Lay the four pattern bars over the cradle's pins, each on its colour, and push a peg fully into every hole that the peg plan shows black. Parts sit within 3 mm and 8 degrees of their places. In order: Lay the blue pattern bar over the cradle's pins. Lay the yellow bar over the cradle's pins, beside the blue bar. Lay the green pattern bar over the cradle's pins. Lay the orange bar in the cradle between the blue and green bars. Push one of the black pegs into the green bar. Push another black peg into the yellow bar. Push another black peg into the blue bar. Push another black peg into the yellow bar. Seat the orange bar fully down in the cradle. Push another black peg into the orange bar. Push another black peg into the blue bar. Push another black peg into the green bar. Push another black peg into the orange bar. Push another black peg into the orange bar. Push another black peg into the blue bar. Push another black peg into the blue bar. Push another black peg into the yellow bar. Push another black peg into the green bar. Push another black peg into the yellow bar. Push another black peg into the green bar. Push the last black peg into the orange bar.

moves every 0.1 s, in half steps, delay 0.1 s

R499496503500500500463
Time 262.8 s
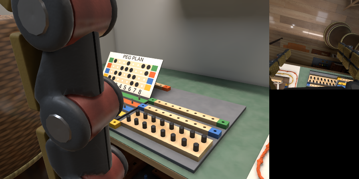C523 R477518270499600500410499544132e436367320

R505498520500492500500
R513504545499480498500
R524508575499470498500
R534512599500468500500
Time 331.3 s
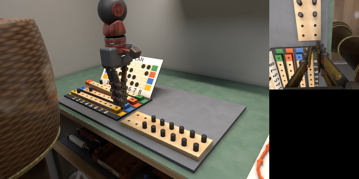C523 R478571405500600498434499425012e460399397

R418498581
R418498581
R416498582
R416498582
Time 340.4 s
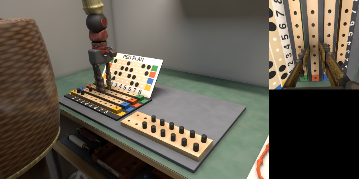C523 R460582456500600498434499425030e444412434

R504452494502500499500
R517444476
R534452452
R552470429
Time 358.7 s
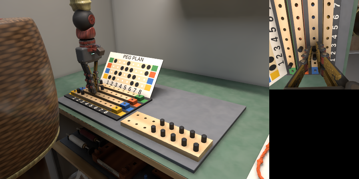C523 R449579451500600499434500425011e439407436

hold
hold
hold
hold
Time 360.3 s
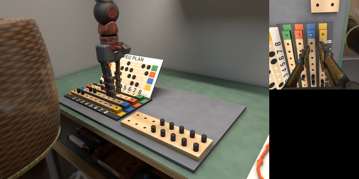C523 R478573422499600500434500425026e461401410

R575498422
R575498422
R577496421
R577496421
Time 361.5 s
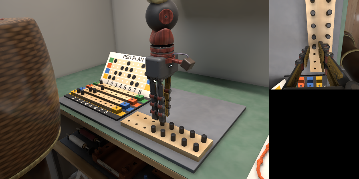C523 R514575385499600500434499425026e481407380

hold
hold
hold
R497510499
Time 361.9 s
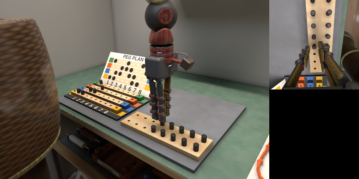C523 R514575385500600499434499425026e481407380

R497522499
R496524500
R498516501
R497506499
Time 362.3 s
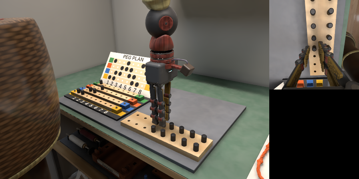C523 R514580385500600499434499425026e483411381

hold
R497496499
R497498499500500500474
hold
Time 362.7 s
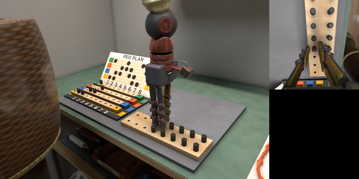C523 R514581385500600499434499425026e483412381

hold
hold
hold
hold
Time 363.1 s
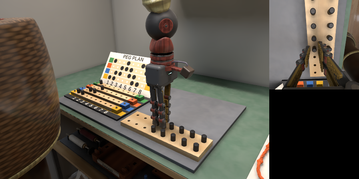C523 R514581385500600499434499425016e483412381

hold
R497496499
hold
hold
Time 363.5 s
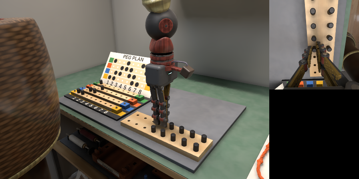C523 R514581385500600499434499425012e483412381

R497492499
R497474499
R496454504
R485450523
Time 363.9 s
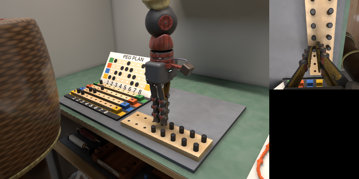C523 R514576385500600499434500425012e481408381

R468458547
R455474572
R446488585
R443496591
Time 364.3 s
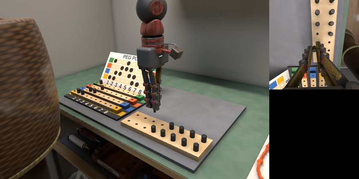C523 R506571399500600499434499425012e475402391

R443498591
R443496591
R440498590
R441496592
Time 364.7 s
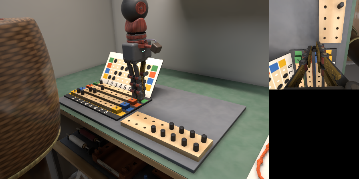C523 R495571418500600498434499425012e468401405

R442498594
R444498593
R444498593
R443496591
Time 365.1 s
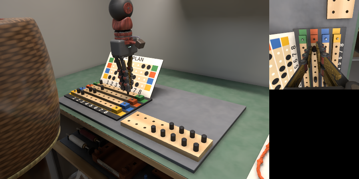C523 R484571437500600498434499425012e459401419

R441498592
R443500591
R447504587
R460512567
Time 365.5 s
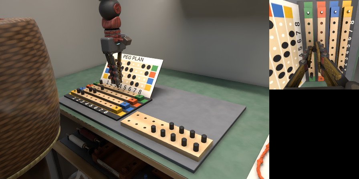C523 R473571456500600498434499425012e450403431

R473520540
R488514517
R497504504
hold
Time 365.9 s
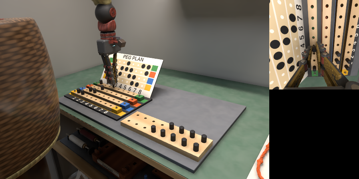C523 R469574462500600499434499425012e448406435

hold
hold
hold
hold
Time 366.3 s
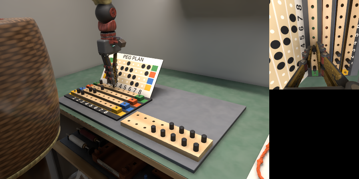C523 R469574462500600499434499425012e448406435

R500496500
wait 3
R501500497
R501504497
R499506498
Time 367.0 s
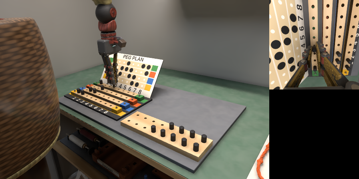C523 R469575462500600499434499425012e449407435

R499506498
R498510496
R499516498
R499524498
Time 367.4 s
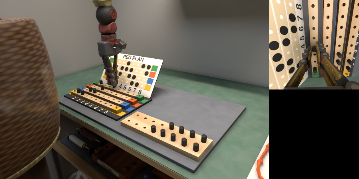C523 R469577462500600499434499425012e449409436

R499528498
R499522498
hold
R500514496
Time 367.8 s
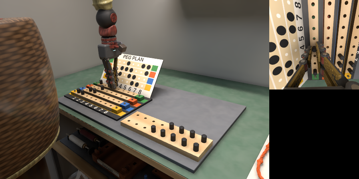C523 R469579462500600499434499425011e450411437

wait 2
R501508497
R501502497500502500510
R501500497500502500509
hold
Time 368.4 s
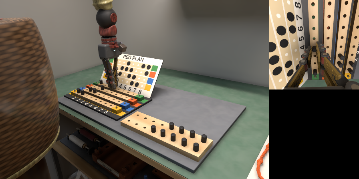C523 R469579462500600499434499425011e450410437

hold
hold
hold
R497492495
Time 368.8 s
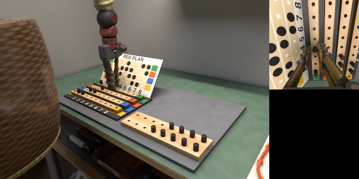C523 R470579462500600499434499425020e450411437

R499476494
R504458489500500500506
R516454465
R529464432
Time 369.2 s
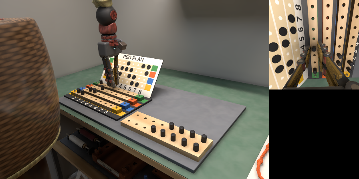C523 R470574461500600499434499425021e449405433

R539480409
R544492400
R546498399
R546498399
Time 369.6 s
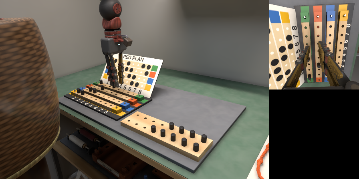C523 R478571442499600500433499425027e457401420

R544498400
R543498398499500498500
R545498397
R543498398
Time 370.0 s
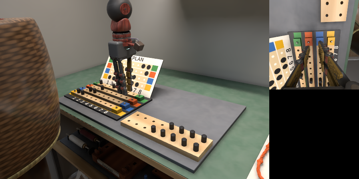C523 R487571421499600500434500425027e466400406

R543498398
R544498400
R545498397
R546498399
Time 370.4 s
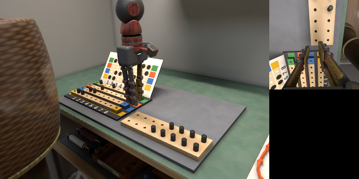C523 R496571401499600500434500425027e473400390

R544500400
R540506406
R529516428
R518524455
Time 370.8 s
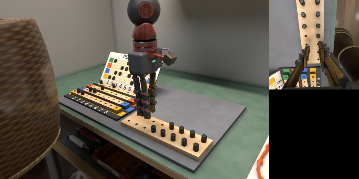C523 R505572381499600501433500425027e478403376

R508518480
hold
hold
hold
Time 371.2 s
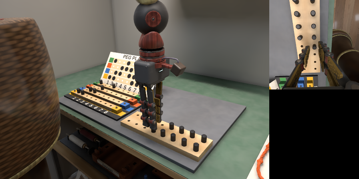C523 R507576377500600500434500425027e480405375

hold
hold
hold
R497496499
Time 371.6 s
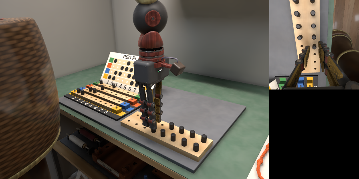C523 R507575377500600500434500425027e480405375

hold
hold
hold
R497510499
R496522500
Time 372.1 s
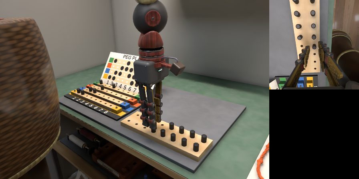C523 R507576377500600500434500425027e480406375

R496524500
R500516500
R497506499
hold
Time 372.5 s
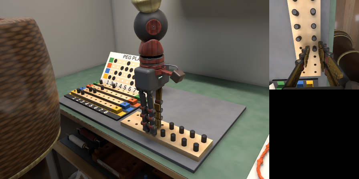C523 R506581377499600500434499425027e482410375

hold
R497496499500500500474
hold
hold
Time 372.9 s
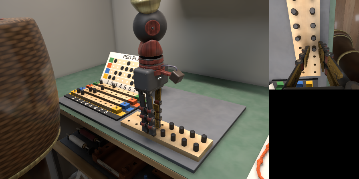C523 R506580377500600500434499425026e482410375

hold
hold
hold
hold
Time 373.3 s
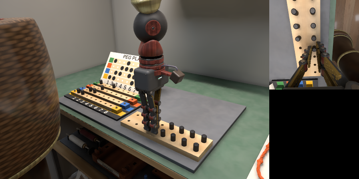C523 R506580377500600500434499425012e482410375

hold
hold
hold
R497494499
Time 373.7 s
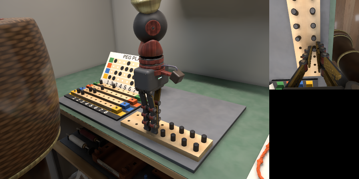C523 R506580377500600500434499425011e482410375

R497474499
R495454503e474466502
R485448523
R468458547
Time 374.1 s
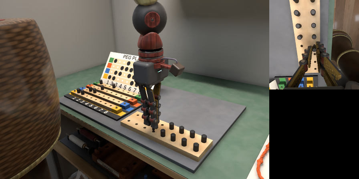C523 R505574379500600500434500425011e477404376

R455474572
R449490586
R445498592
R444498593
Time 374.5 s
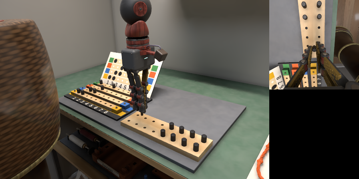C523 R496571395500600499434499425011e471400389

R443496591
R440496590
R441498592
R442498594
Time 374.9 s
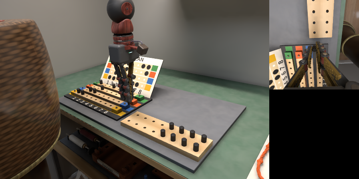C523 R485571415500600499434499425011e464399404

R444498593
R444498593
R444498593
R444496593
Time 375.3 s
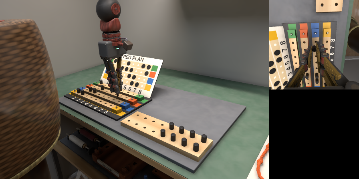C523 R474571434500600498434499425011e455400419

R444500593
R447504587
R459514565
R474518542
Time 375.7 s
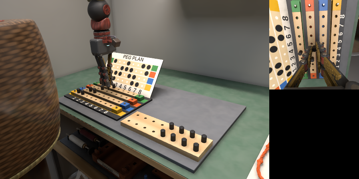C523 R463572452501600498434499425011e446402430

R488514517
R498504505
hold
hold
